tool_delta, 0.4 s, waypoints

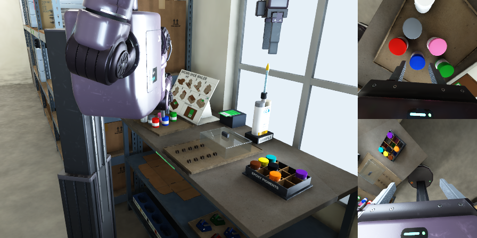R 243 67 744, 0 100 0, -16 0 -99, 110. L -73 526 1509, 0 100 0, 36 0 93, 56. Base. Camera 608, 1 35 94, 100 -1 0

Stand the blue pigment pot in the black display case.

R500500500 L500500522500500499478 B500500500
